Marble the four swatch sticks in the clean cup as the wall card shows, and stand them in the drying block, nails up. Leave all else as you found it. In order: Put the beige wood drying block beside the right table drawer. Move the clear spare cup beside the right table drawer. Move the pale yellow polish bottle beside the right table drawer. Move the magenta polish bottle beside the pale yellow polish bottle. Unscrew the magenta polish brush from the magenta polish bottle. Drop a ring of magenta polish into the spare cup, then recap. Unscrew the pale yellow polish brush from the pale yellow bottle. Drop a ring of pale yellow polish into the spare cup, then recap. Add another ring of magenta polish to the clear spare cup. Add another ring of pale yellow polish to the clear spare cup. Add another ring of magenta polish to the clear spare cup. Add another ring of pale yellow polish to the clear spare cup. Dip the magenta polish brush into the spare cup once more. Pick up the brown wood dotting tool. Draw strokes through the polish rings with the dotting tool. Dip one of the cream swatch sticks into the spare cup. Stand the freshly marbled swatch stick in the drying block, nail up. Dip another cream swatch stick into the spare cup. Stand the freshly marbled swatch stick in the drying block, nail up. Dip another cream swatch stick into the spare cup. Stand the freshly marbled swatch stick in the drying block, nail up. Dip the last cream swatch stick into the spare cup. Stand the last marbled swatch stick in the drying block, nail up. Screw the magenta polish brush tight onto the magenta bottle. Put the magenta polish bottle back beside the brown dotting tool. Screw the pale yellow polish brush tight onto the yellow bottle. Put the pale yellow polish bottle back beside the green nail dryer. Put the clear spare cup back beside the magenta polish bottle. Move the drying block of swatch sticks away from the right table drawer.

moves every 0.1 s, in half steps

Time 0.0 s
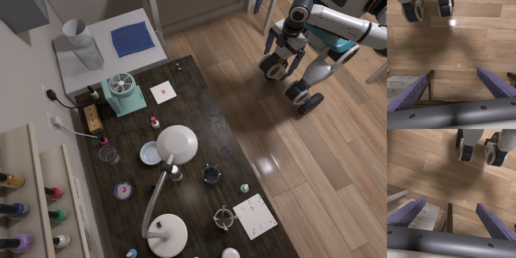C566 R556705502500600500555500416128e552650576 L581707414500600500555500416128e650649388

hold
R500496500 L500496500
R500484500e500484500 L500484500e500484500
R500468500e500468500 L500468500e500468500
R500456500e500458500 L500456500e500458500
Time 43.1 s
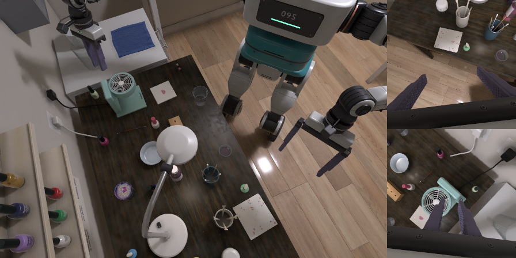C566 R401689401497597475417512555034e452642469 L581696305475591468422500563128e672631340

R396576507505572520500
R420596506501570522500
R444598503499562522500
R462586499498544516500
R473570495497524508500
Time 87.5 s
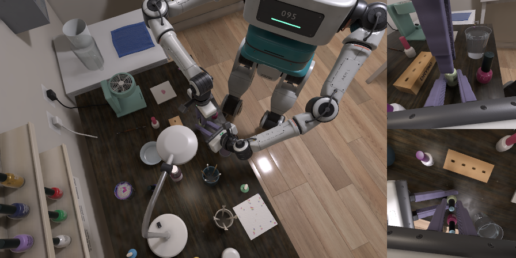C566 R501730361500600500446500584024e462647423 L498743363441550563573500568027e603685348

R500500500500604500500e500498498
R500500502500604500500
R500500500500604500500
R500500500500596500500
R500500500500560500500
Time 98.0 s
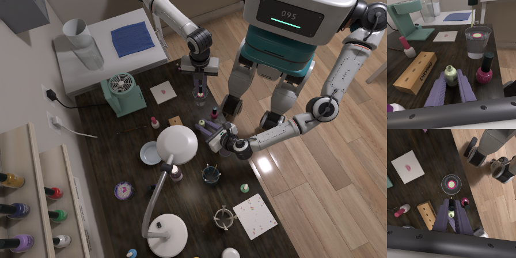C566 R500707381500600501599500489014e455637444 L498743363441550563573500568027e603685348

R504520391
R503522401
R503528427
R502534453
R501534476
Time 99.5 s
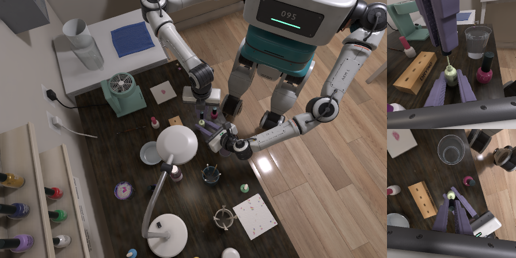C566 R501720361500600500599500489014e462642424 L498743363441550563573500568027e603685348

hold
hold
hold
R500512500
R500524500
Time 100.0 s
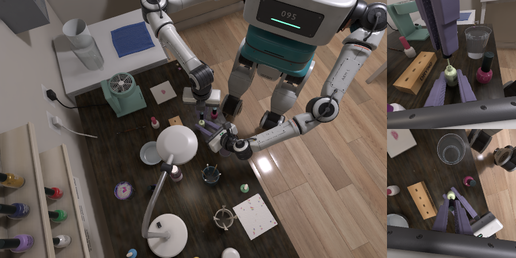C566 R501721361500600500599500489014e462642424 L498743363441550563573500568027e603685348

R500534500
R500536500
R500530500
R500520500498500500520
hold
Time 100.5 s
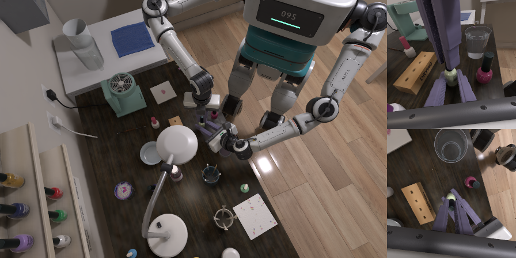C566 R501729361500600500599500489014e462646423 L498743363441550563573500568027e603685348

R498502500500500500500
R498502500
hold
hold
R500496500 L500500500500500500523
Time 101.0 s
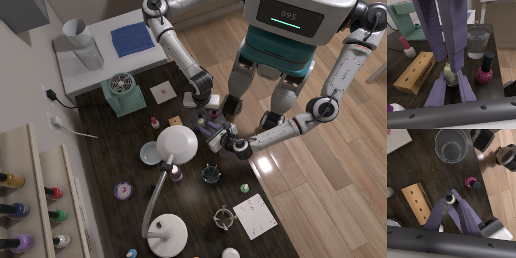C566 R501729361500600500599500489034e462646423 L498743363441550563573500568027e603685348

R500484500
R502468500
R502446502500504500500e500470502
R509436507500512500500e499464506
R530466526500542500500e497478508
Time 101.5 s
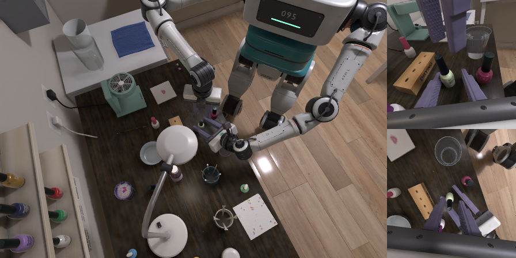C566 R502718362500600499598500481034e462641424 L498743364441550563573500568050e603685348

R550506546500572500500e497498506
R553524550500578500500e498506502
R546526542500568498500e502506498 L502498498
R534520530502550498500e500508498 L509494491
R521512520502532498500e503506496 L516486482
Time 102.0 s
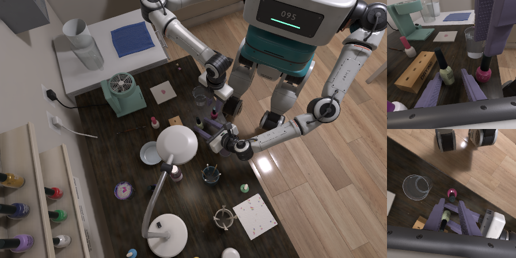C566 R514723373500600500571500430034e461641425 L499742362441550563573500568050e604685347

R511506509 L526476470
R504502503500504500500 L540470463500500500504
L551470477
L563476500
L568486524
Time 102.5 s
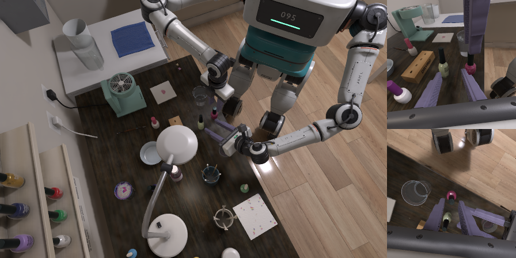C566 R515723374500600500569500427034e461642425 L512735358441550563573500569054e618683340

L568498542
L547506548
L522510544
L502512530
L492512519
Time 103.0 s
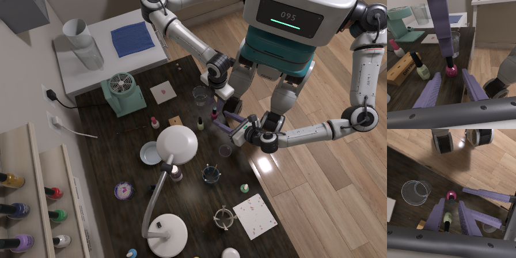C566 R515723374500600500569500427034e461642425 L520737367441550563573500568054e632685339

hold
hold
hold
L500500500
hold
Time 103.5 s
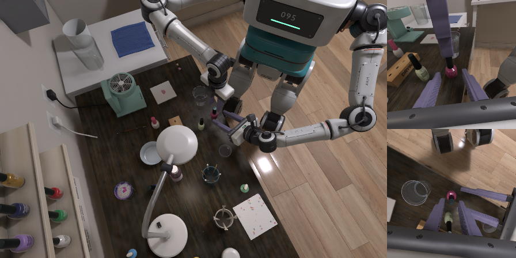C566 R515723374500600500569500427034e461642425 L519738368441550563573500568054e631685339

hold
hold
hold
hold
hold
